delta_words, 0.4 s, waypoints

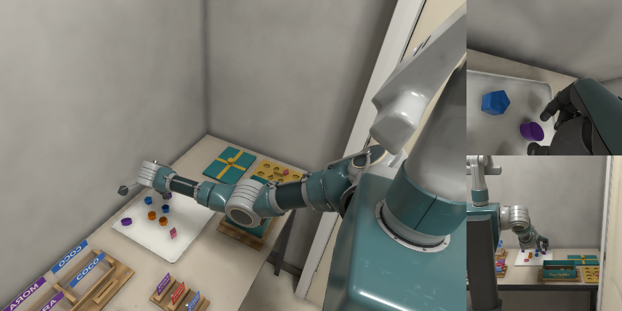R -219 794 761, 30 95 11, -35 0 94, 18, tips 15 24 125, 15 70 126, 6 43 74, -10 40 66, -21 39 59. Base. Camera 1628, 2 63 78, 100 -4 0

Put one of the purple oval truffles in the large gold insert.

R down 8 near 1 tipaway 1 close 12t500508500i501490500m500500500r500500500l500500500 B500500500
